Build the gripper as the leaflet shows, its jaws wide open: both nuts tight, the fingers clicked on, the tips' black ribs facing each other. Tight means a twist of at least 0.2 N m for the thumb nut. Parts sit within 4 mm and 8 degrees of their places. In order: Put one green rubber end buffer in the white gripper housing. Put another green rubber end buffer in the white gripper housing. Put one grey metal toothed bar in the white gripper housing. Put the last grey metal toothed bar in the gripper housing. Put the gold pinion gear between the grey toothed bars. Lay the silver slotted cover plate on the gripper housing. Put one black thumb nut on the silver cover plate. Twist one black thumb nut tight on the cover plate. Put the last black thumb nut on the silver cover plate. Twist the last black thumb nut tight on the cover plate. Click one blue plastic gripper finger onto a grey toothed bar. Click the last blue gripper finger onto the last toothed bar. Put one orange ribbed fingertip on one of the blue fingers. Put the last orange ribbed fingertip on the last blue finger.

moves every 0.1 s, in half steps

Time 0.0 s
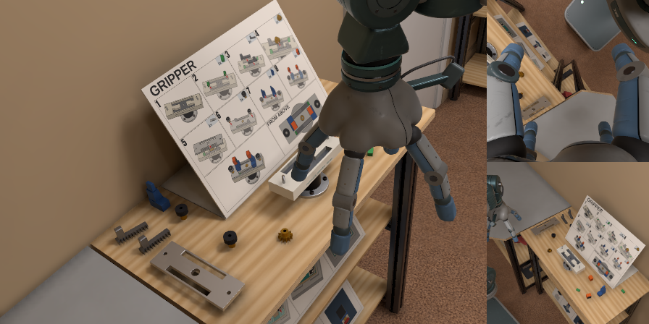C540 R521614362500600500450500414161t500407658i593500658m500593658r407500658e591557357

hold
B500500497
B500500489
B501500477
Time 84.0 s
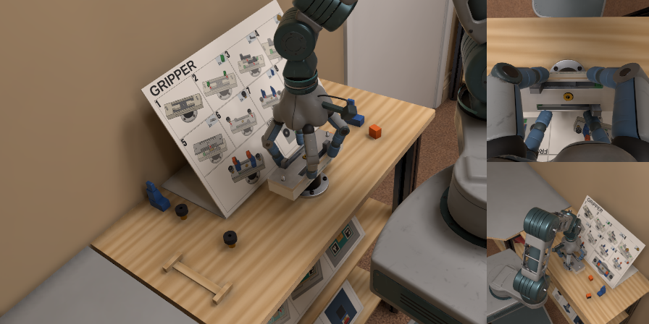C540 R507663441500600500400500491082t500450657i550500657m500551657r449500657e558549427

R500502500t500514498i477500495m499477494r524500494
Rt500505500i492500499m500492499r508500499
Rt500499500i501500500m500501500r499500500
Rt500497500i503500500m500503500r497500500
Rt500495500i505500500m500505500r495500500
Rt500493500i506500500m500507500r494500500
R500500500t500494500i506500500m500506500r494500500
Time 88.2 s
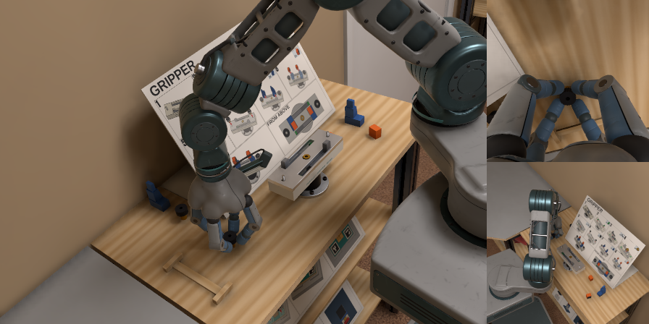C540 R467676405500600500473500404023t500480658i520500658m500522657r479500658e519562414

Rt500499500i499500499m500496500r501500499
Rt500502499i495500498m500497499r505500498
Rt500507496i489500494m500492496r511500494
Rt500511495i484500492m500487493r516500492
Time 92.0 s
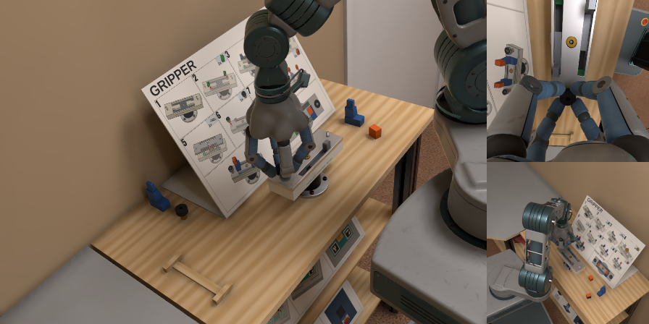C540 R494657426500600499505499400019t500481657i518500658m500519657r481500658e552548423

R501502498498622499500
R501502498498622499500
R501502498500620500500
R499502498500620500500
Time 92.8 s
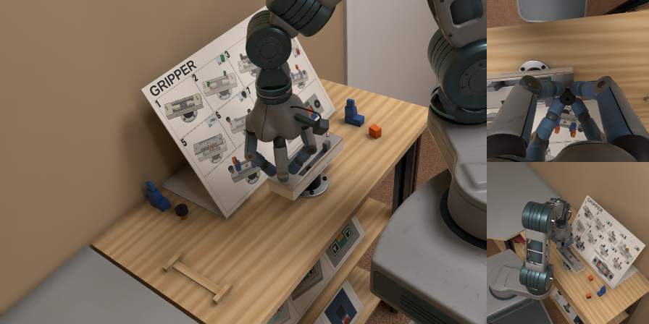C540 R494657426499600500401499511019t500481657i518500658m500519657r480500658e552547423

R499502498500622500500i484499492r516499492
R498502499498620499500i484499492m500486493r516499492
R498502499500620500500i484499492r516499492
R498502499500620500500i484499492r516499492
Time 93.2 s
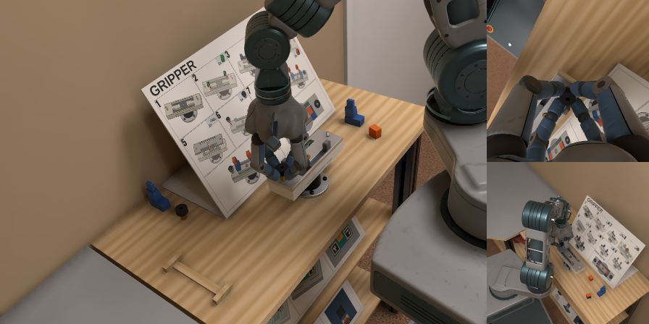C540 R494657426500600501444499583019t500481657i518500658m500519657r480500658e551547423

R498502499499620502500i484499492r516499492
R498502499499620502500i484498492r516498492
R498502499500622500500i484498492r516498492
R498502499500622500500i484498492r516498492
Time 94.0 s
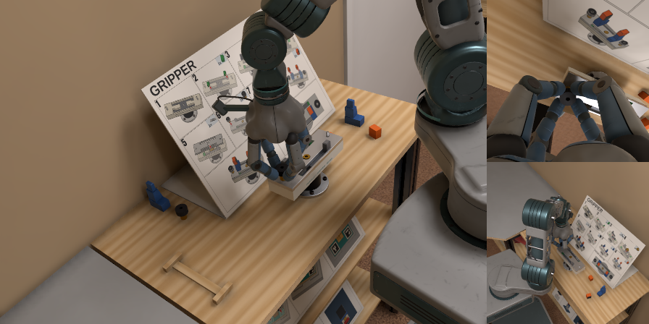C540 R494657426501600501590499543020t500481657i519500658m500520657r480500658e549546422

R500502500500572500500t500497500i503500500m500503500r497500500e509514506
R500502500500530500500t500495500i504500500m500505500r495500500
Rt500496500
Rm500501500
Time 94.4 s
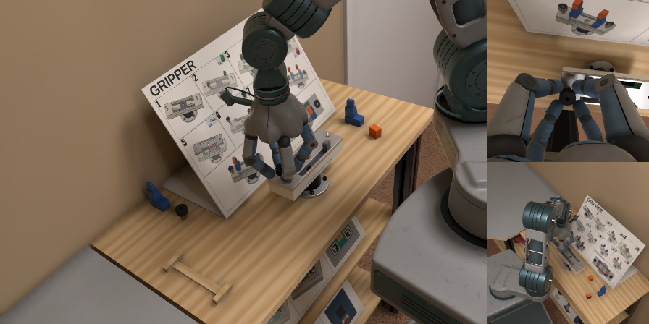C540 R494657426501600501598499521030t500476657i523500658m500525657r475500658e550548423

Rt500499500i503500500
hold
Rm500500501
R500500500m500501500
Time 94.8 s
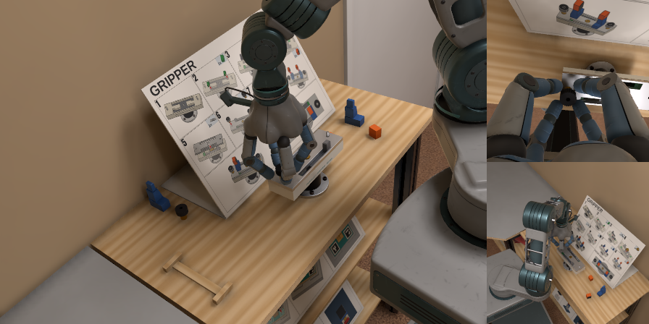C540 R494657426501600500598499521030t500476657i525500658m500524657r475500658e550548423

hold
hold
Rt500499500e513512497
hold
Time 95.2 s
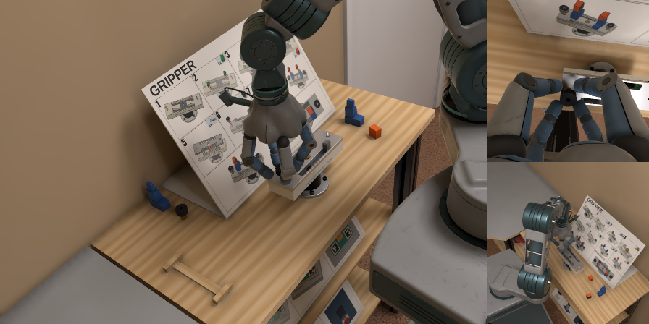C540 R494657426501600501598499521031t500475657i525500658m500525657r475500658e551549423

R504500501
R498500499500476500500
R498500499500432500500
R502498501499400502500
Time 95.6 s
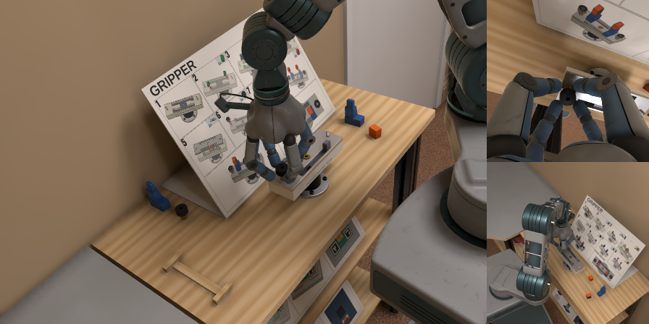C540 R494657426501600501586499551032t500475657i525500658m500525657r475500658e552549423

R500498500498388501500
R500498500498388499500
R501498498500388500500
R501498498500388500500
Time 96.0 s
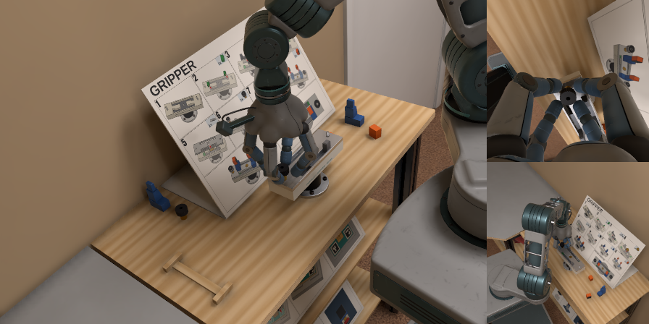C540 R494657426500600500532500595032t500475657i525500658m500525657r475500658e552549423

R502500501500386500500
R501500502500386500500
R500500500500388500500
R500500500500388500500
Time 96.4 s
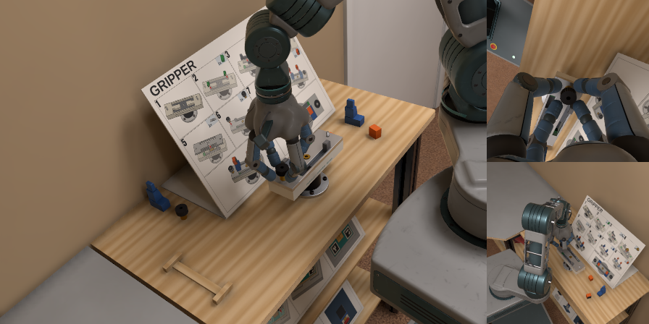C540 R494657426500600500444500583032t500475657i525500658m500525657r475500658e552548423

R500500500501388498500
R500500500501388498500
R500500500500388500500
R500500500500386500500
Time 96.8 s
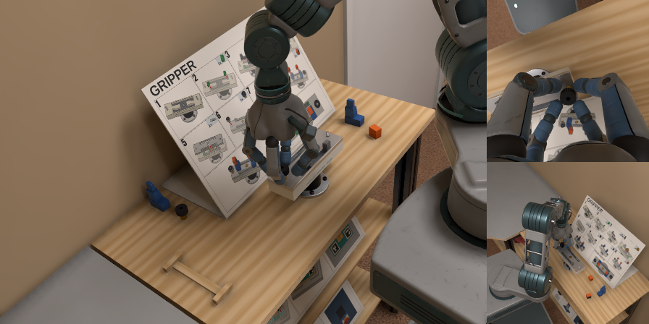C540 R495657426500600500401500515032t500475657i525500658m500525657r475500658e552548423

R500500500500386500500
R500500500500388500500
R500500500500388500500
R500500500500388500500
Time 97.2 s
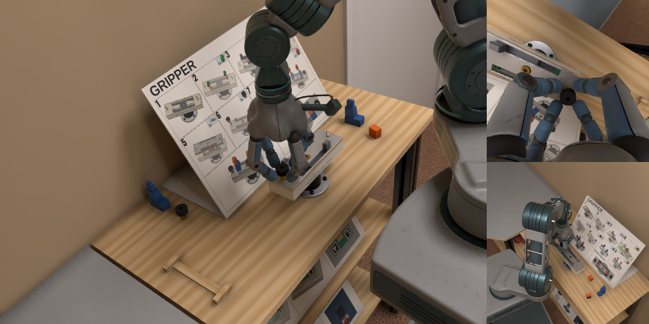C540 R495657426500600500421500438032t500475657i525500658m500525657r475500658e552548423

R500500500502388501500
R500500500502388501500
R500500500500388500500
R500500500500388500500
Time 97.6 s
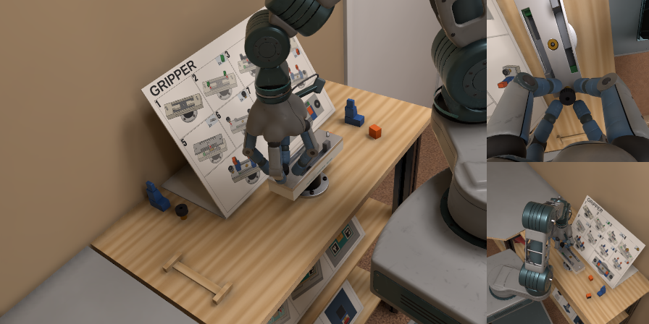C540 R494657426500600500491500400032t500475657i525500658m500525657r475500658e552547423

R500500500500386500500
R500498500500386500500
R500500500500388500500
R500500500502388501500t500504500i494500499m500496500r506500499e506506500
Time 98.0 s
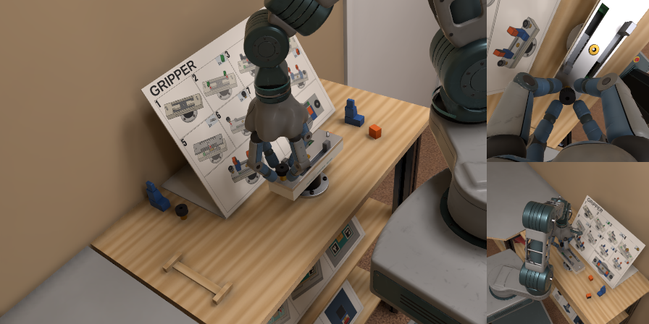C540 R494657426500600500567500426031t500475657i525500658m500525657r475500658e551547423

R500500500502388501500
R500498500500412500500t500504501i494500500r506500500
R500500500500456500500t500505500i495500500m500496500r499500500
R500500500500488500500t500505500i501500500m500496500r499500500
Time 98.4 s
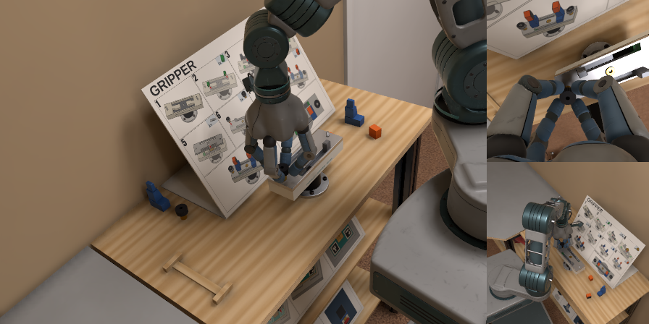C540 R494657426500600500595500467022t500480658i520500658m500521657r478500658e552548423

Rt500501499i501500499m500496500
Rt500504498i494500497m500497498r505500498
Rt500507497i488500496m500492496r511500496
Rt500509496i487500495m500490495r512500495
hold
R501502498
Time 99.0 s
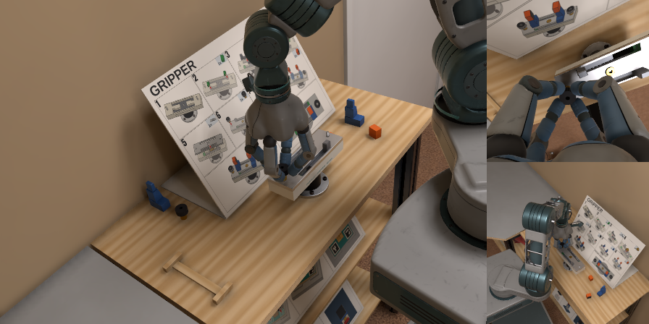C540 R494657426500600500594500467020t500481657i519500658m500519657r480500657e552548423

hold
Ri488500494m500490495r511500495
Rt500509496i486500493m500488494r512500494
Rt500510495i485500492m500487493r514500493
R501500498500508500500i484500492m500486493
R501500498500548500500
R501500498500594500500
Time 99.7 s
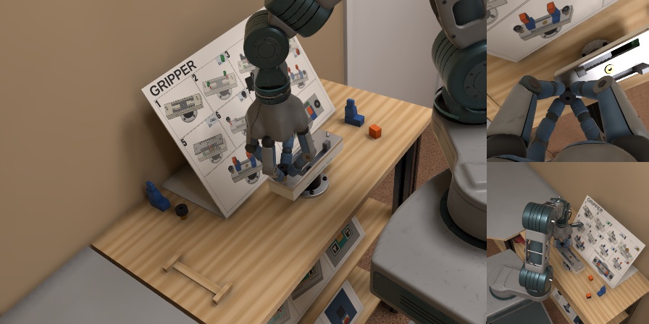C540 R494657426500600500589500455019t500481657i519500657m500519657r481500657e552548423

R501500498500618500500
R500500500500622500500
R500500500500622500500
R500500500499622502500
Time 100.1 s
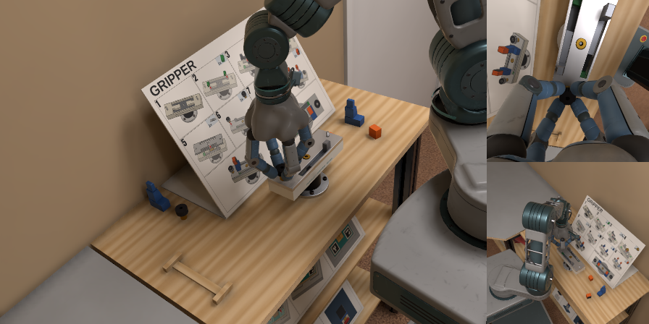C540 R494657426500600500523500403019t500481657i519500657m500519657r481500657e552548423

R500500500499622502500
R500500500500622500500
R500500500498622499500
R500500500498622499500
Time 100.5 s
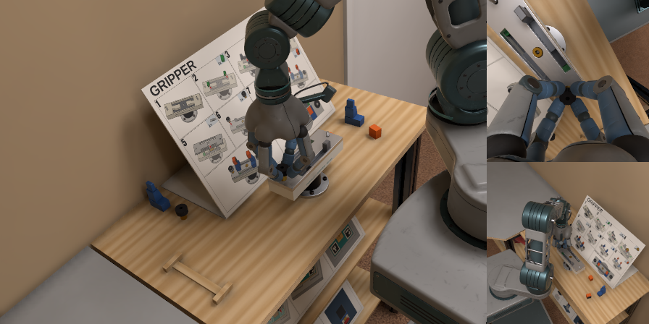C540 R494657426500600500440500420019t500481657i519500657m500519657r481500657e552547423

R500500500500622500500
R500500500500622500500
R500500500500622500500
R500500500498622499500
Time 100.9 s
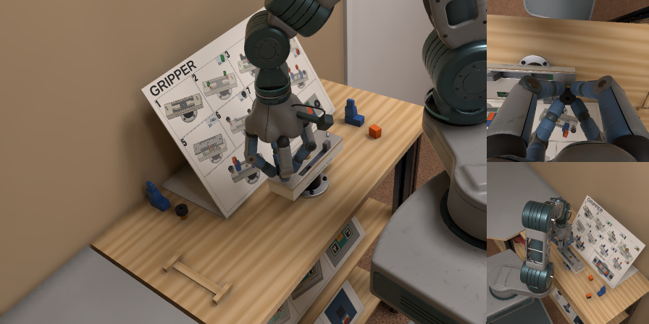C540 R494657426500600500400500496019t500481657i519500657m500519657r481500657e551547423

R500500500498622499500
R500500500500622500500
R500500500500622500500
R500500500500622500500
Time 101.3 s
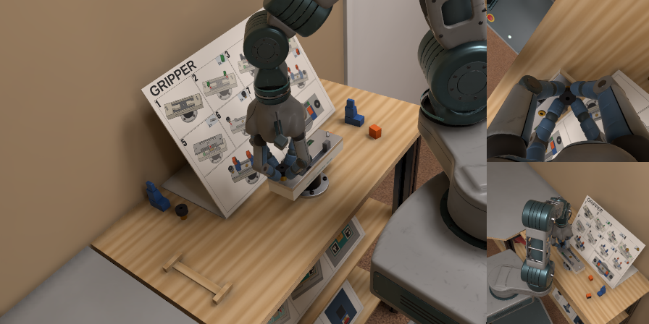C540 R494657426500600500434500575019t500481657i519500657m500519657r481500657e550546423

R500500500500622500500
R500500500500622500500e509510504
R501500498500622500500
R502500499499622502500
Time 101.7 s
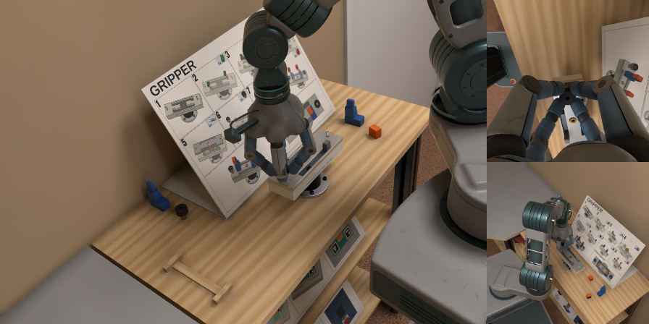C540 R494657426500600500516500599019t500481657i519500657m500519657r481500657e551548423

R501502498500622500500
R501500498500622500500t500507497i488499494m500490495r511499495
R500500500500622500500t500502499i496500498m500496498r504500498
R501502498500614500500t500499500i501500500m500501500r499500500
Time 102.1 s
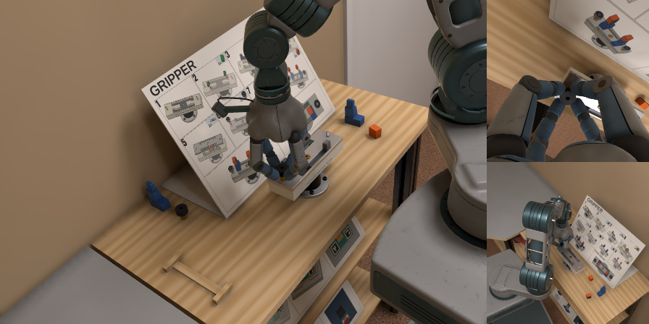C540 R494657426500600500581500559020t500481657i519500657m500519657r481500657e551547423

R501502498500572500500t500497500i503500500m500503500r497500500
R500500500500528500500t500496500i504500500m500504500r496500500
R500500500
Rm500501500r499500500e515514498
